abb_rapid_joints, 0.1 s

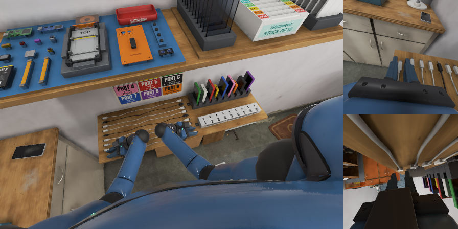R joints -25 4 79 -52 -106 -70, 419 -246 31, 0 -83 -56, 100 1 0, 23. L joints -27 6 74 -54 -107 -67, 417 236 31, 0 86 -50, 100 0 0, 19. Torso joints 819. Base. Camera 96 -19 839, 50 -14 -86, -27 -96 0
T_ROB_R: MoveAbsJ [-24.6,3.9,78.7,-51.7,-105.5,-69.7], vmax, fine, tool0;
T_ROB_R: g_MoveTo 23.4;
T_ROB_L: MoveAbsJ [-27.1,5.6,74.3,-53.8,-107.4,-66.6], vmax, fine, tool0;
T_ROB_L: g_MoveTo 19.4;
Set_torso [818.7];
Set_base [0.0,0.0,0.0];

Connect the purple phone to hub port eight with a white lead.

T_ROB_R: MoveAbsJ [-24.5,4.3,76.7,-51.3,-104.4,-68.4], vmax, fine, tool0;
T_ROB_L: MoveAbsJ [-27.3,6.2,71.6,-53.7,-106.5,-64.9], vmax, fine, tool0;
Set_base [0.1,0.1,0.0];
